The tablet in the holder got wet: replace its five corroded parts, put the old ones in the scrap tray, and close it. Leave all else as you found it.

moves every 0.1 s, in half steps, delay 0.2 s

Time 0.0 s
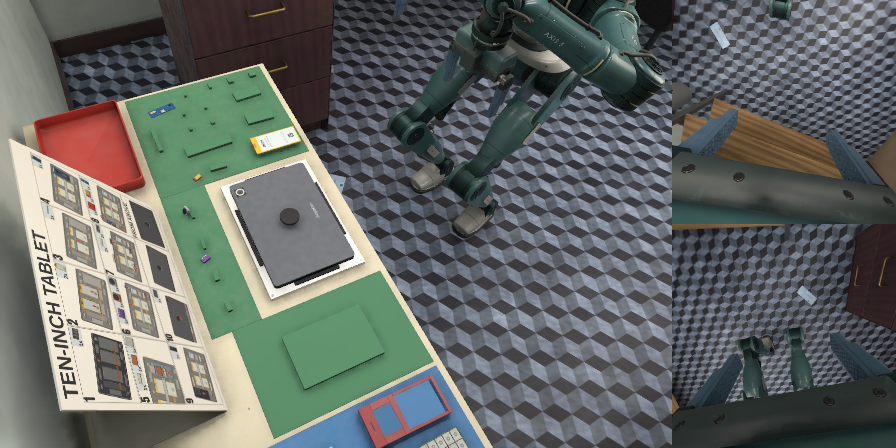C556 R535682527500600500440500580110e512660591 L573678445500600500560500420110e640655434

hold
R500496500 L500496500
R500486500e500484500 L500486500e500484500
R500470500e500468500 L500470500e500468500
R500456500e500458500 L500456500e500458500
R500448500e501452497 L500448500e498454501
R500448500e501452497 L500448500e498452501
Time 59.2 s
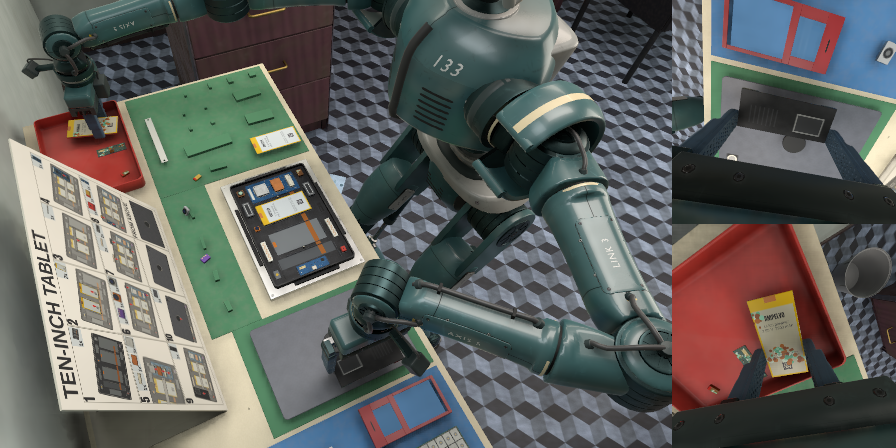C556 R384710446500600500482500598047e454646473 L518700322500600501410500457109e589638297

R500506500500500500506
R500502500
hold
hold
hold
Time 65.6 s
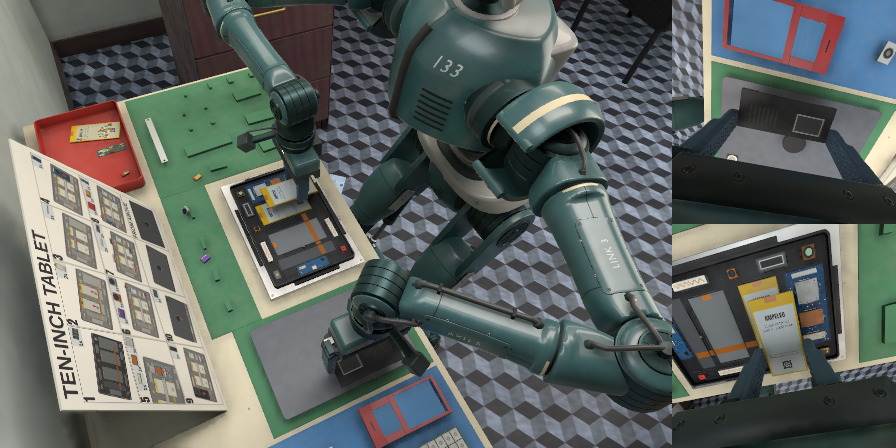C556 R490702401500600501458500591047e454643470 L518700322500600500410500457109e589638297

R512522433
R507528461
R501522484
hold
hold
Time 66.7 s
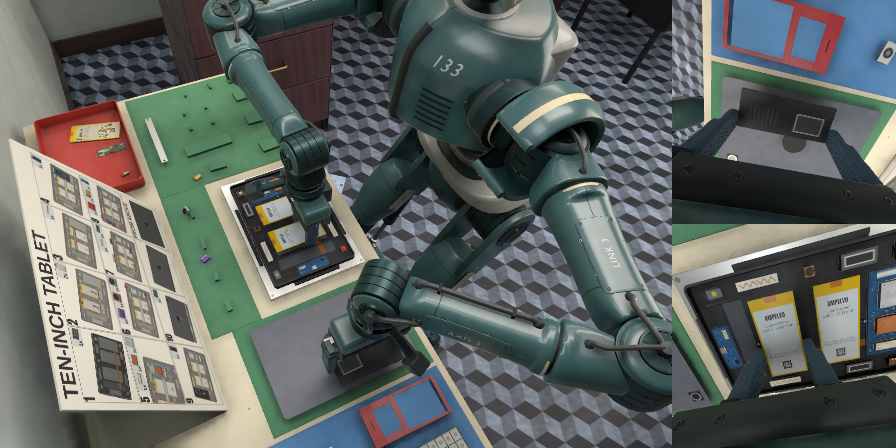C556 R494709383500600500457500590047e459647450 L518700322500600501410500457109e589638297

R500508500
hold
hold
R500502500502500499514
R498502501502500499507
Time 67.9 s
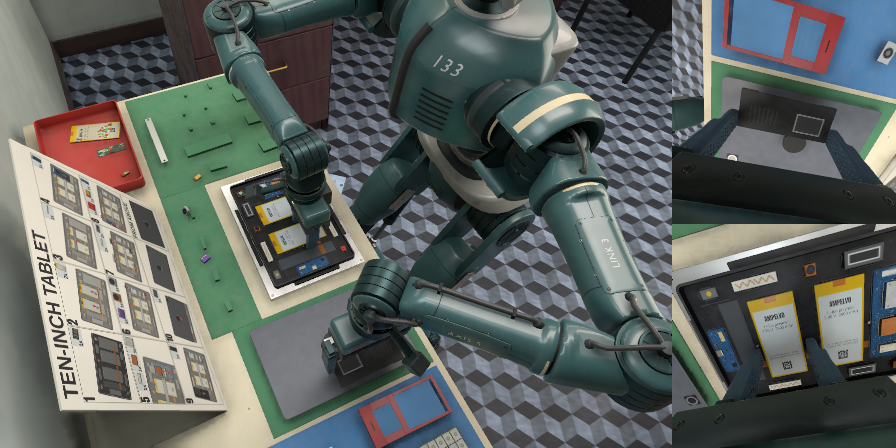C556 R494710383500600501457500590054e459648450 L518700322500600501410500457109e589638297

R484466511
R467464523
R444470539
R426480548
R415492556
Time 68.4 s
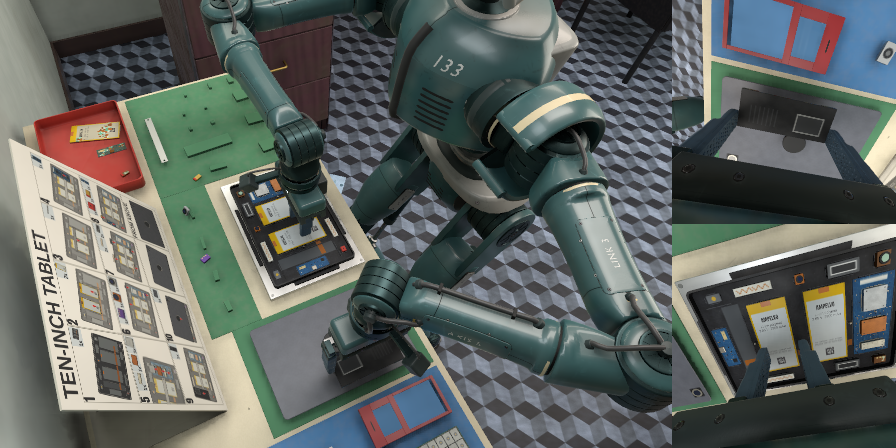C556 R490704386500600501457500590031e458644453 L518700322500600501410500457109e589638297

R412500559
R417510555
R428518550
R449528535
R470532520
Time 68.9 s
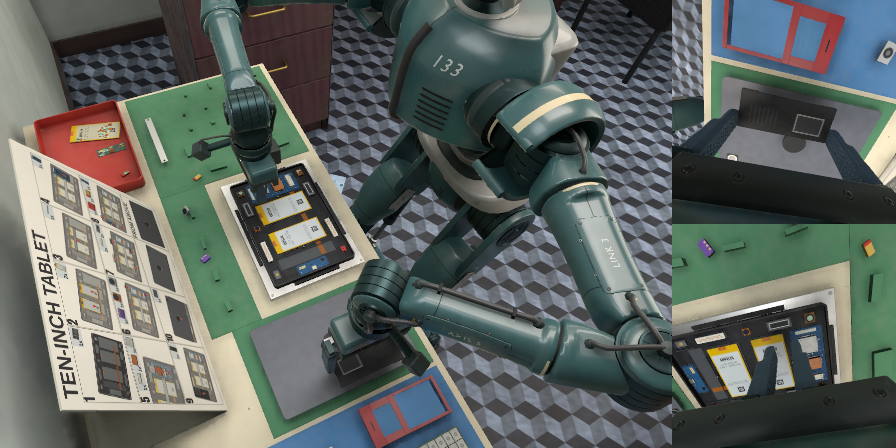C556 R469702400500600500457500590019e454643473 L518700322500600501410500457109e589638297

R488522508
hold
hold
R500500500
hold
R500506500498500501500
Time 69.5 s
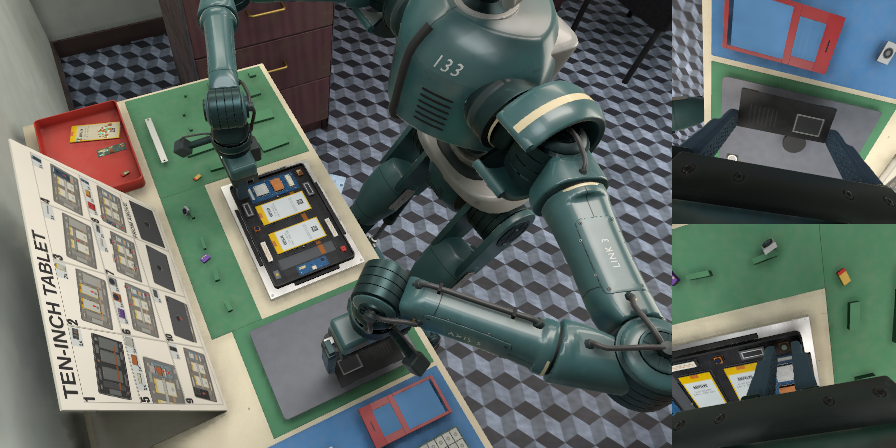C556 R462708405500600501457500590019e454645479 L518700322500600501410500457109e589638297

R501510502
R501512502
R500510500
R500506500
hold
hold
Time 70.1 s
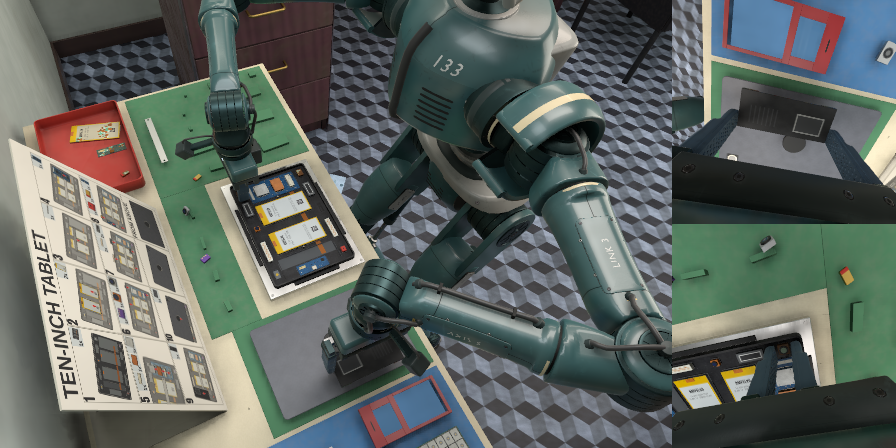C556 R462710405500600500457500590019e454646480 L518700322500600501410500457109e589638297

R500500500500500500488
hold
hold
hold
hold
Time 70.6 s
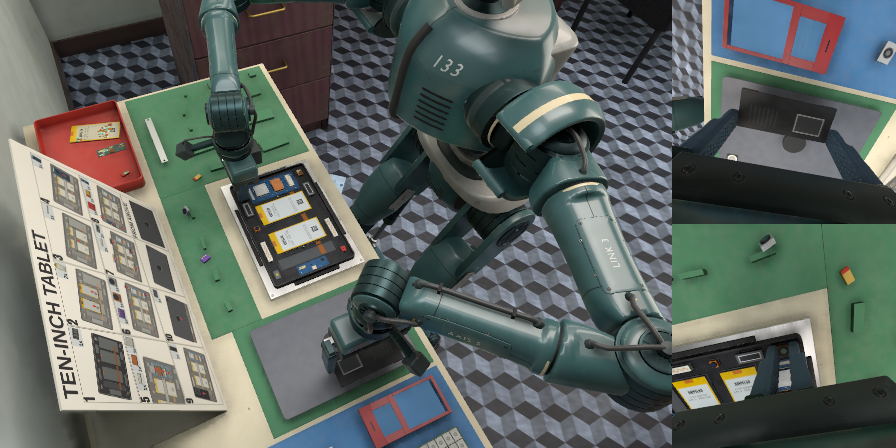C556 R462710405500600500457500590013e454646480 L518700322500600501410500457109e589638297

R499498496
R500498493
hold
R499498496
hold
R501496497
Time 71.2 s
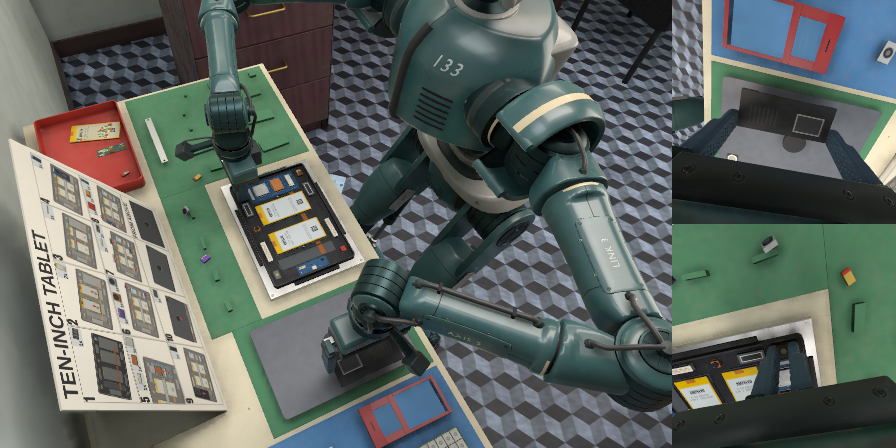C556 R462710405500600500457500590013e454646479 L518700322500600501410500457109e589638297

hold
R500498500
hold
hold
R501498504 L488500525
R500492507 L476500553
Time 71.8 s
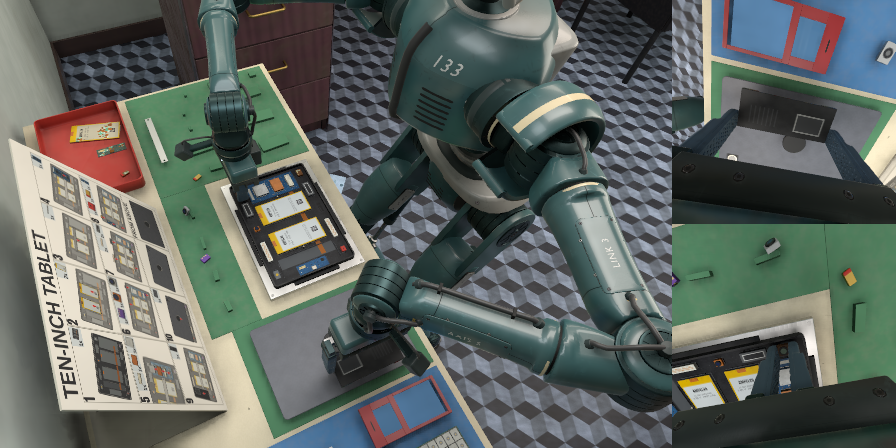C556 R462709404500600500457500590013e454646479 L518700322500600501410500457109e589638297

R491476508500504500500 L463502577
R481462508500510500500 L455504590e406494502
R464462511500522500500 L452506599e392492509
R444470514500532500500 L451504602
R435482518502538499500 L452504603
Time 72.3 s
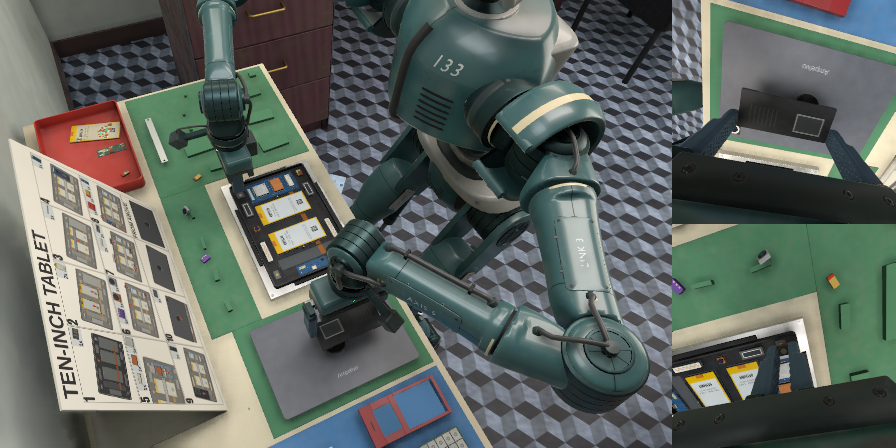C556 R459704406500600500461500592013e454644481 L510701339500600500410500457109e574637297

R432490518500538500500 L453504598
R430496519500538500500 L456508591
R432498521500538500500 L464514581e416504541
R432500521500540500500 L472524561
R433500519498538501500 L481528535501500502500
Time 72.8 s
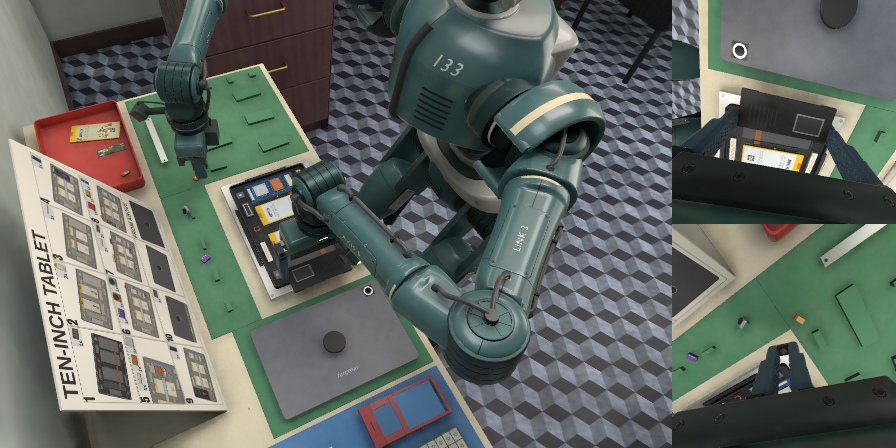C556 R442700411500600500495500600013e454642485 L498703365500600500410500457109e545638304

R432500518501538502500 L493520515
R432500518501538502500 L498506504
R432500518500538500500
R433500519498538501500
R432500521501538502500
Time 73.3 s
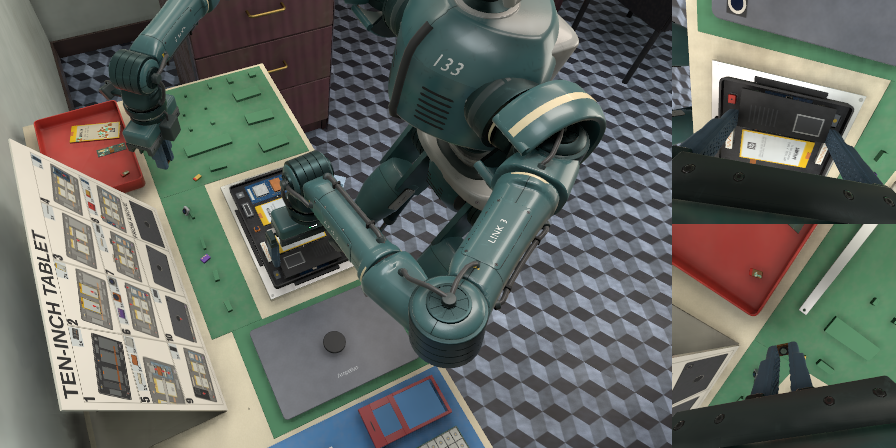C556 R424700416500600500530500595013e454641485 L494707372499600501410500457109e536640310

R432502521501538502500
R432506521501538502500
R436512520498536501500
R450520512498528501500
R467524508501518502500
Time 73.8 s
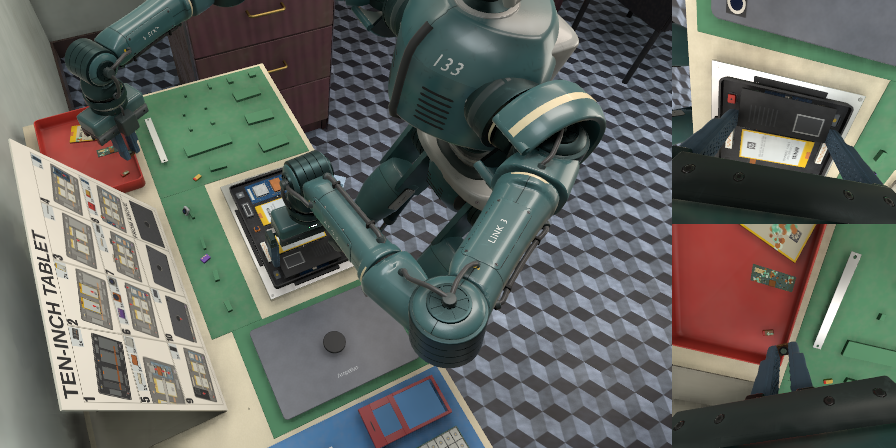C556 R405701421501600500561499579013e454642480 L494707372499600501410500457109e536640310

R483518504501508502500
hold
hold
R500498500500500500500
hold
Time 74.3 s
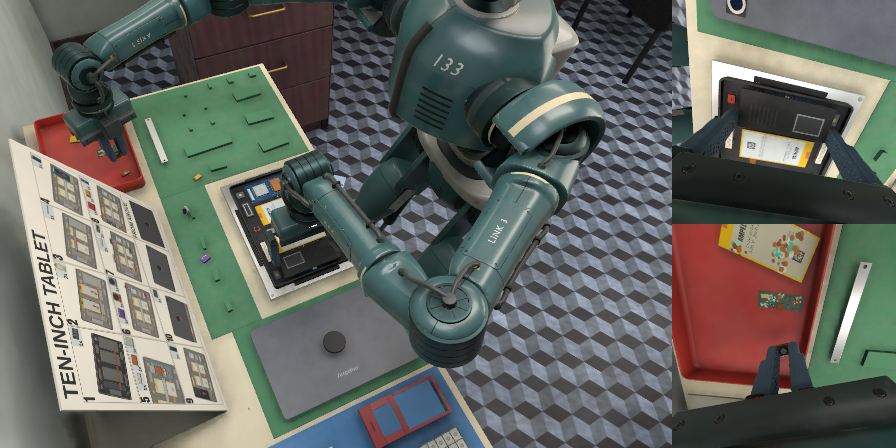C556 R399705423500600500570500571013e454644475 L494707372499600501410500457109e536640310

R500502500
R502516499 L501506502
R502530499 L501510502500498500500
R502534499 L501512502
R500530500 L500510500
R500520500 L500510500
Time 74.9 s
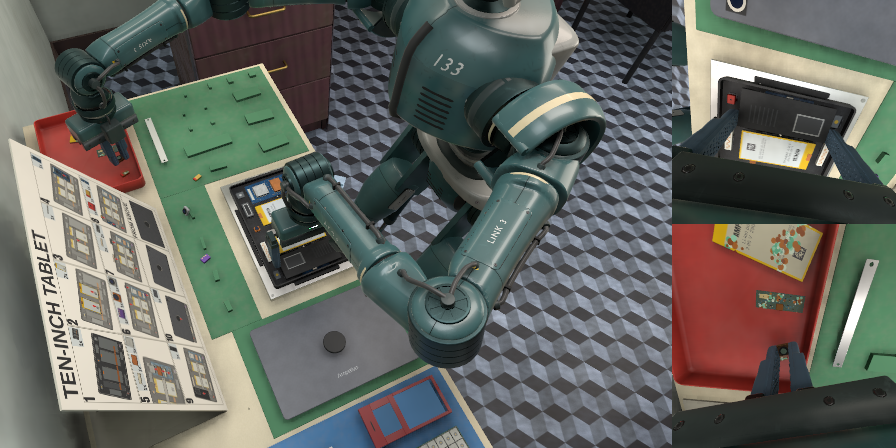C556 R399709423500600500570500571013e454645475 L494708372499600501410500457109e536640310

R500514500500502500514 L500512500
R500508500500500500506 L500510500500500500500
R500502500500500500500
hold
hold
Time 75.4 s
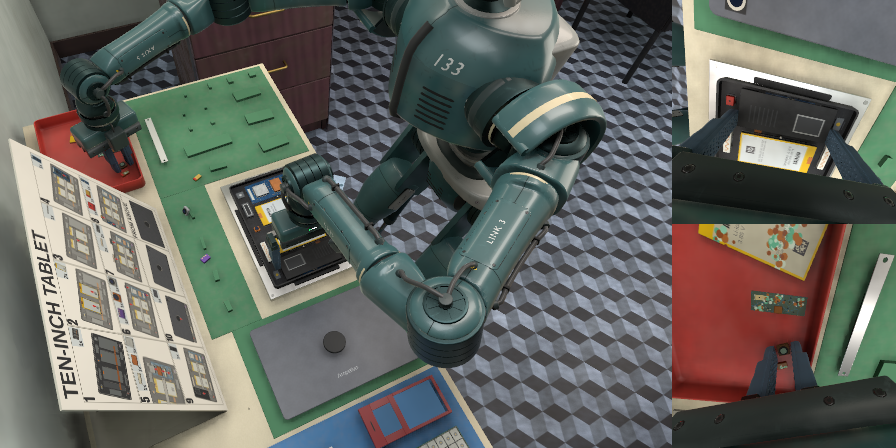C556 R400713423500600500570500571019e454648474 L495709372500600500410500457109e536641310

hold
hold
L500504500501500502514
L502500499
hold
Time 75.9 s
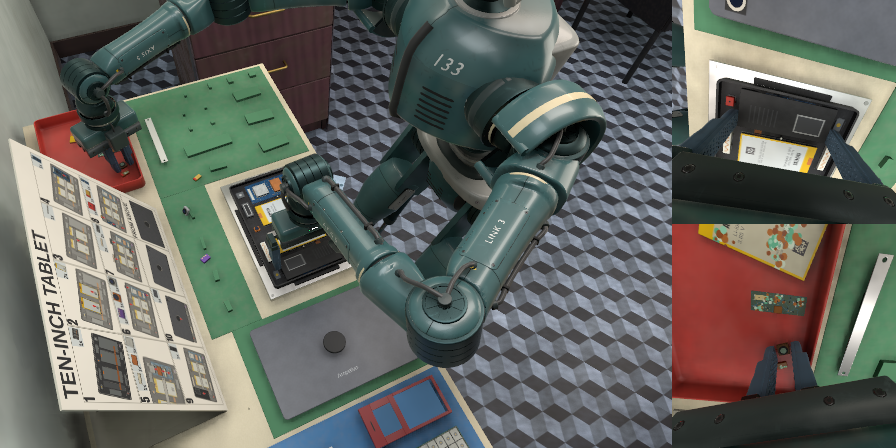C556 R400712423500600500570500571019e454648474 L495709372500600500410500457109e535641310

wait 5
L503500501
hold
L503498501502500496500
R500500500 L503498501503500493500
L501498502503500493500
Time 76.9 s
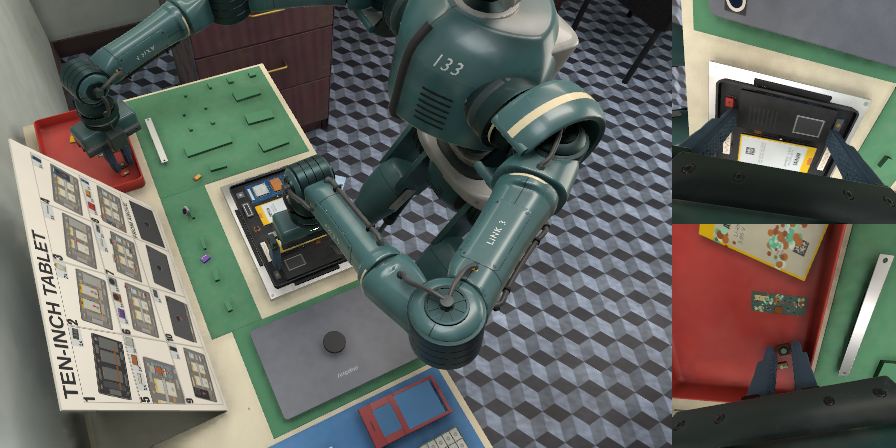C556 R399713423500600500570500571019e454648474 L495709372499600500410499457110e536641310

L501498502503500493500
L498498501
L494498499
L494496499
L497494499
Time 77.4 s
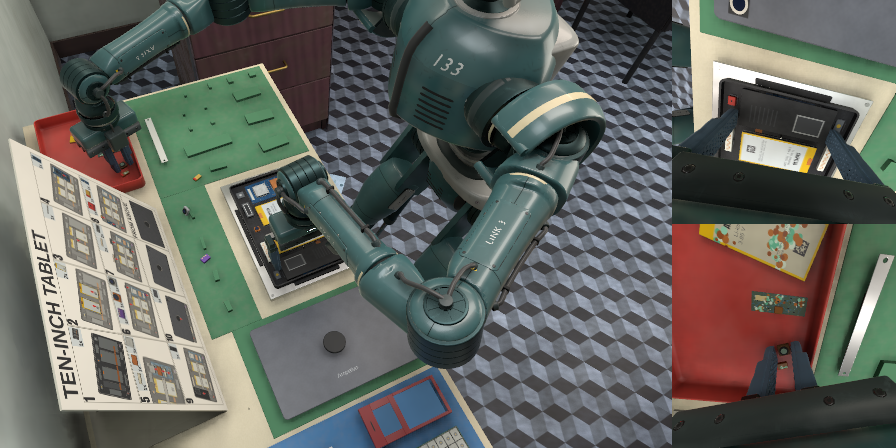C556 R399713423500600500570500571019e454648474 L495709372504600502410505456110e536641310

L499494498
hold
L500500500
hold
hold
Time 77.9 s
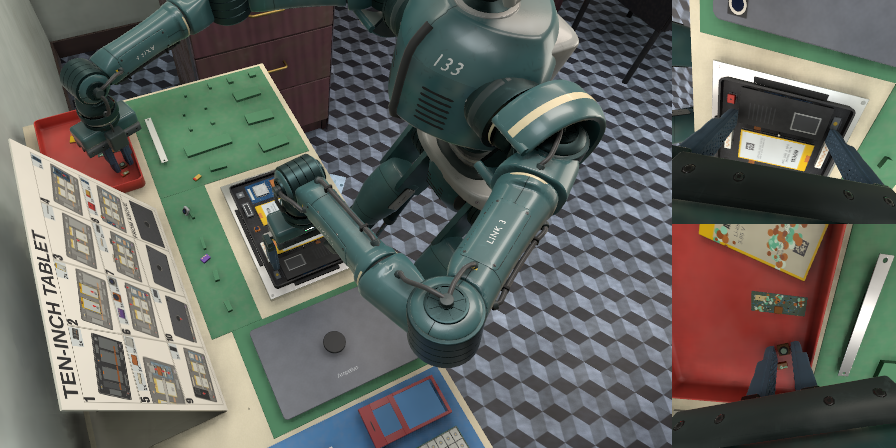C556 R400713423500600500570500571019e454648474 L494708371504600503410505456110e536641310

L500500500
R500494500 L501494497
R500484500 L503482493
R500476500 L506474477500500500460
R500474500 L513476452498502501460
R502474499 L522482429499500503460
R503470498500496500500e498492504 L526488414499500503460e580486461
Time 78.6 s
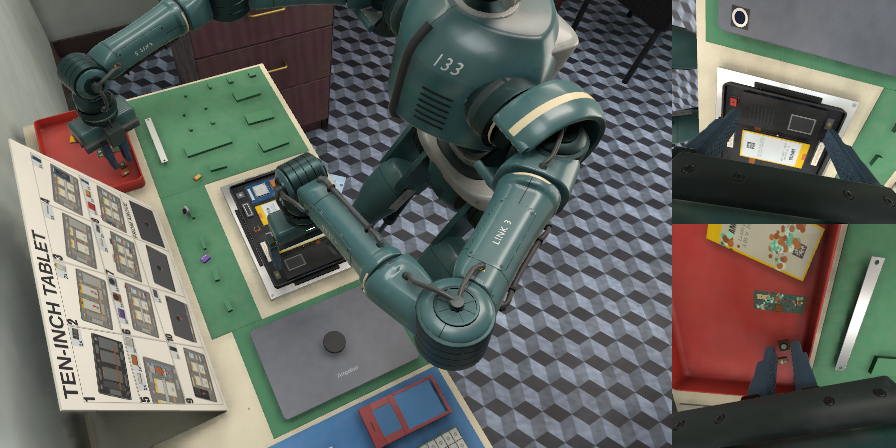C556 R399709423500600500570500571019e454646475 L495704368504600502410505457099e538639309

R510472493500488500504e497486502 L529494405498500501468e587488464
R519478485500478500500e499482506 L529498402497500502500
R526482477500468500500 L531502404
R532492476502462499500 L530506409499502503500
R532494476500460500500 L523510424e564500490
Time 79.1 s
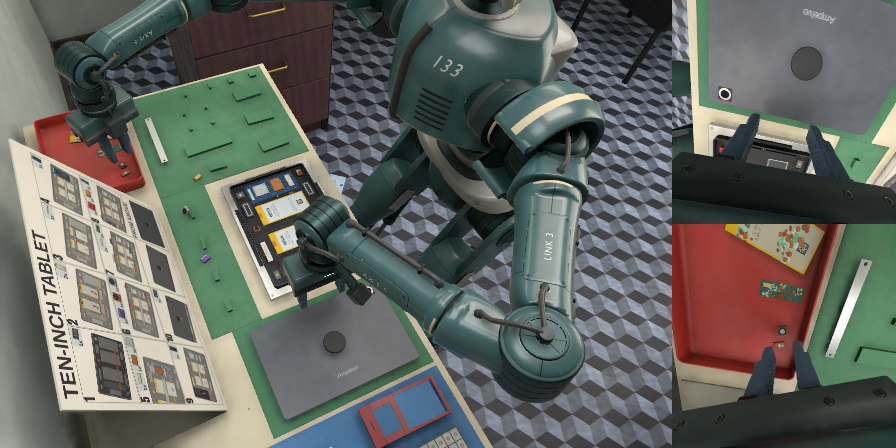C556 R402703421500600500562500579023e454643476 L502702345501600501410502457055e558637299

R533498474500462500500 L519518446498500501500
R532500476500462500500 L512516468
R532504476500460500500 L505510487
R532500476499460498500
R533500474499462498500
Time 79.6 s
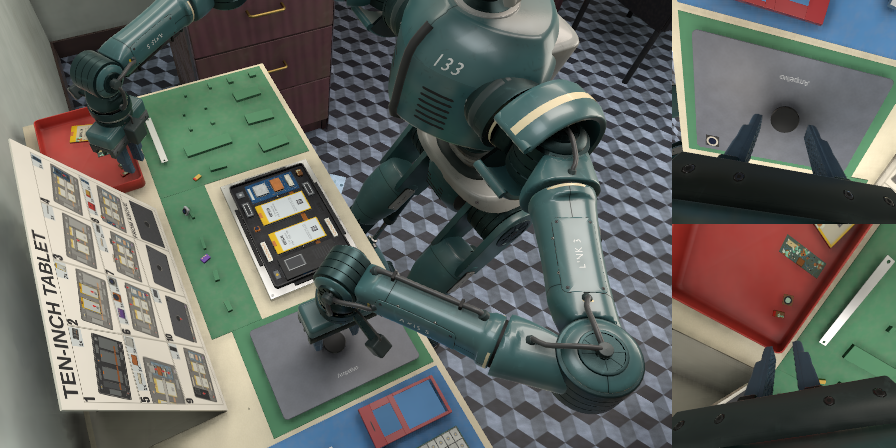C556 R411701414500600500530500595023e454641476 L507705329500600501410501457054e574638297

R532500473500462500500
R532500473500460500500
R532498476500460500500
R532498476500462500500
R532500476500462500500
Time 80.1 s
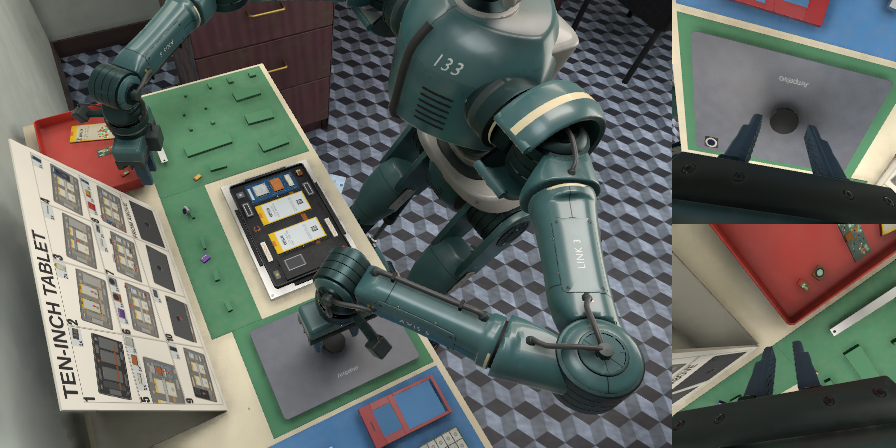C556 R420701407500600500494500600023e454641475 L507705329500600501410501457054e574639297

R532502473500462500500
R532502473500462500500
R532504473502460499500
R532508476502460499500
R532514476500462500500
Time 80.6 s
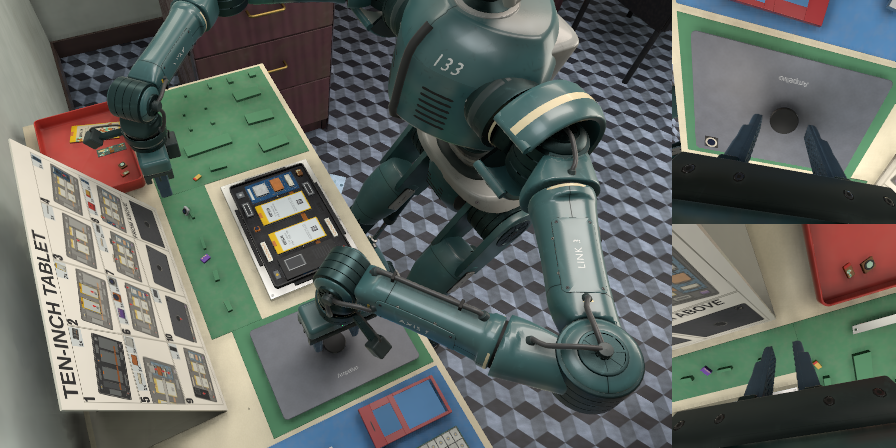C556 R428701400500600500460500592023e454641472 L507705329500600501410501457054e574638297

R527520479500468500500
R519526485500478500500
R512524492500488500500
R505514497
hold
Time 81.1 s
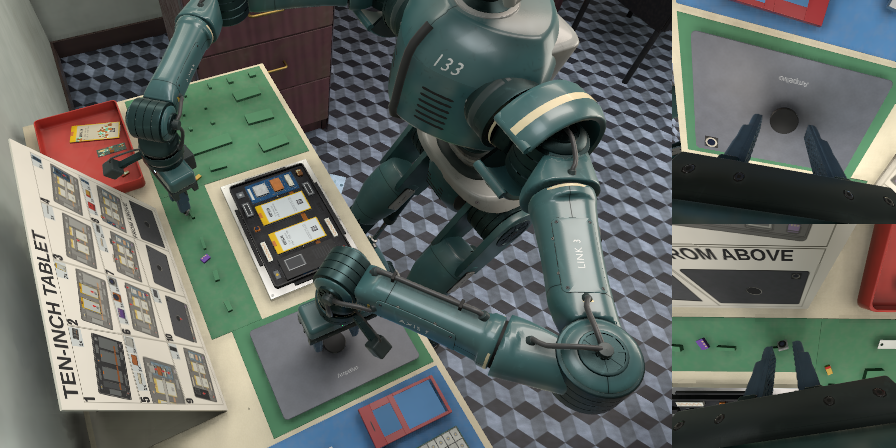C556 R435706395500600501436499577023e454643467 L507705329500600501410501457054e574638297

hold
hold
R499508503
R499516503
R501518502499500498500
R500516500
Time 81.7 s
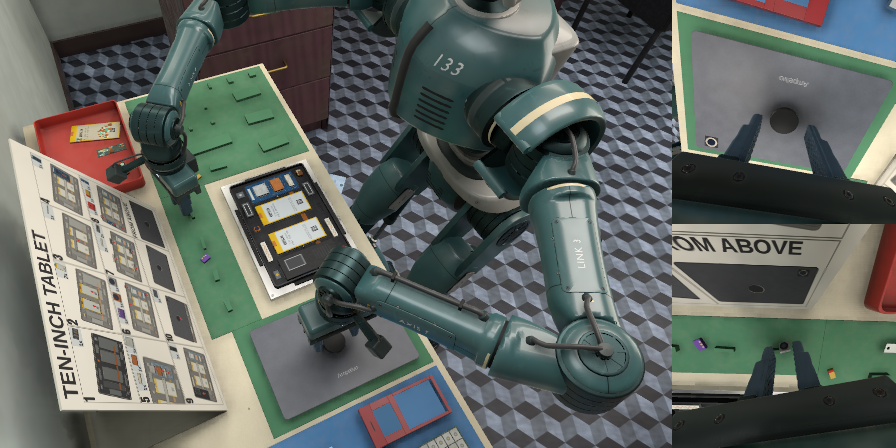C556 R435708395500600501435499576023e455644467 L507705329500600501410500457054e574638297

R500512500
hold
hold
R500500500500500500484
hold
hold
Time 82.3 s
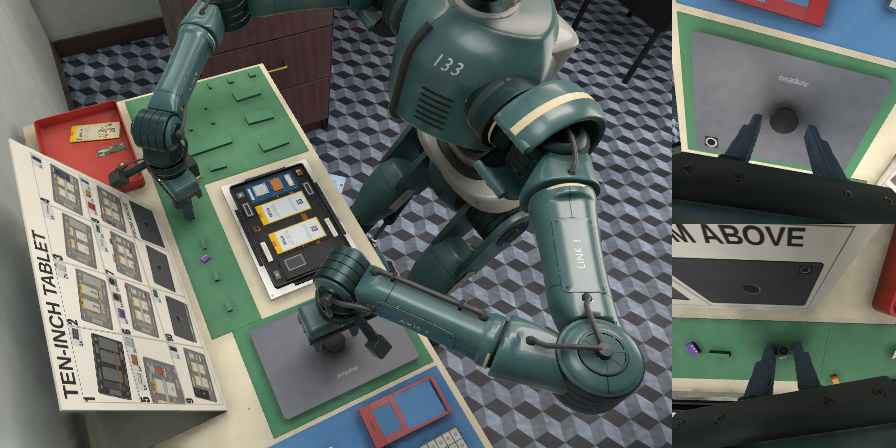C556 R435711395500600500435500576023e455646467 L507705329500600501410501457054e574638297

hold
hold
hold
R498496501496500505500
R495492503491500511500
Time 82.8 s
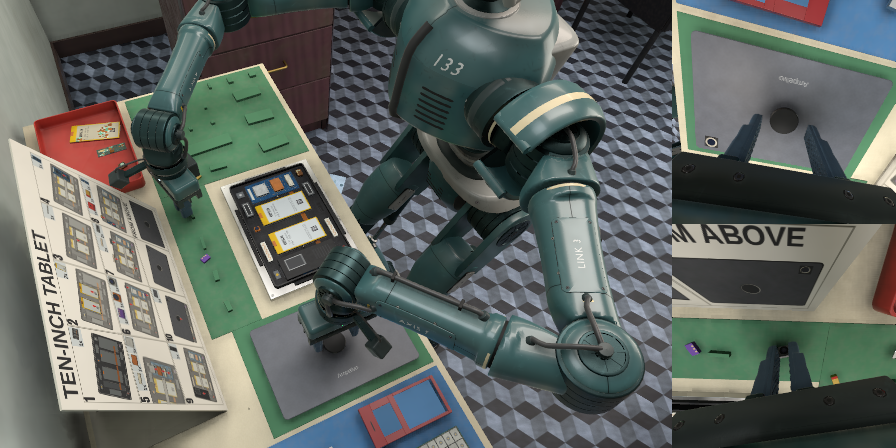C556 R435711395500600500435500576013e455646467 L507705329500600501410501457054e574638297

R490490507485500520500
R488492511478500525500
R487496516475500527500
R485498520476500529500
R486502519476500529500
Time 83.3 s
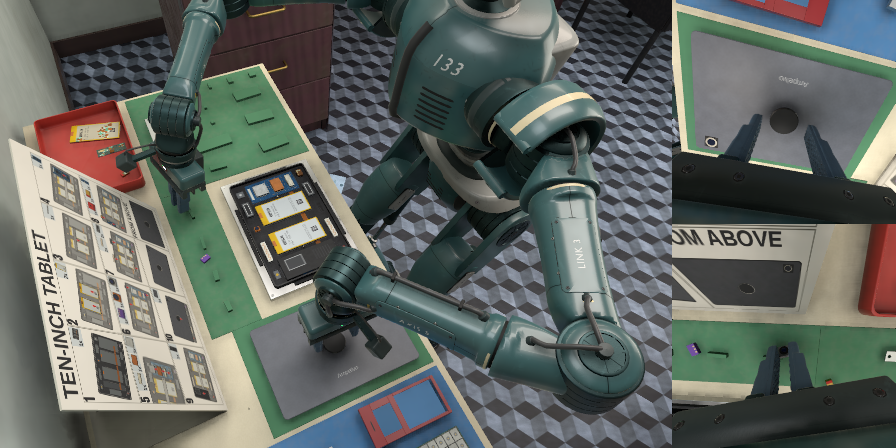C556 R433710397485598487435500576013e454645476 L507705329500600501410501457054e574638297

R491504518475500527500
R495506513477500526500
R496506508478500525500
R498508504487500516500
R501508502493500507500
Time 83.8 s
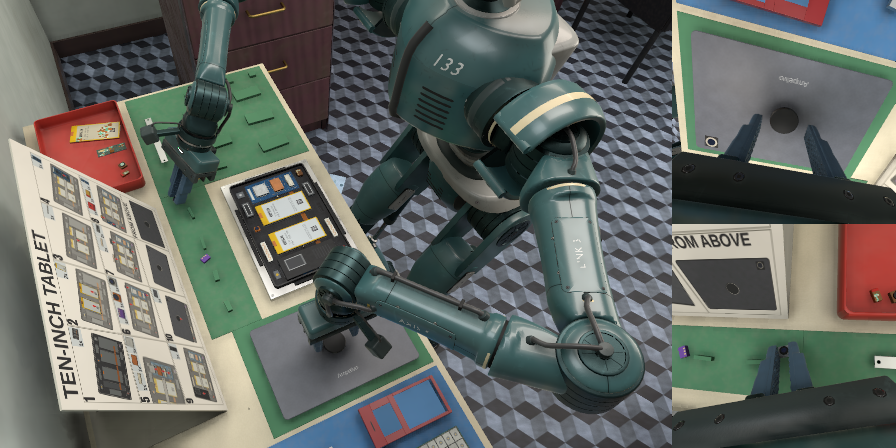C556 R431710401461586467435500576013e455648492 L507705329500600501410501457054e574639297

hold
hold
hold
R498500501501500502515
R498500501501500502510
R500500500
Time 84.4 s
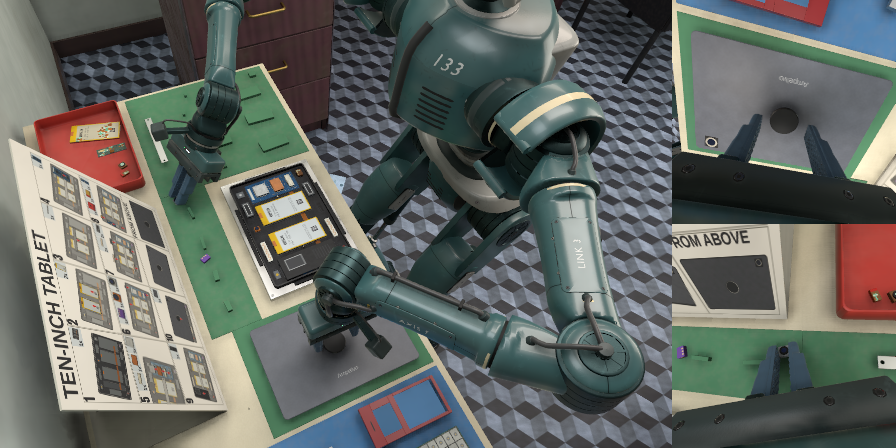C556 R431711401456582463435500576013e457650496 L507705329500600501410501457054e574638297

hold
R500498500502500496500
R500494500508500490500
R500492500513500484500
R500490500520500476500
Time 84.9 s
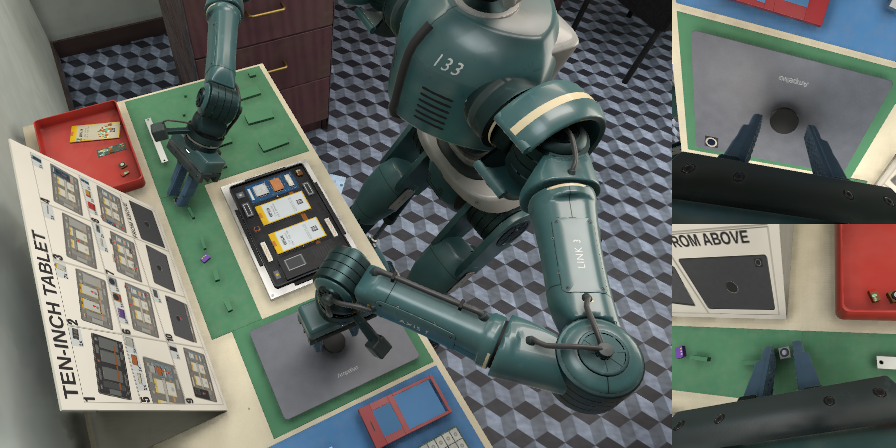C556 R430711402457582463435500576023e456650496 L507705329500600501410501457054e574638297

R501492502525500473500
R501492502524500471500
R503494501524500471500
R503496501526500470500
R503498501525500473500
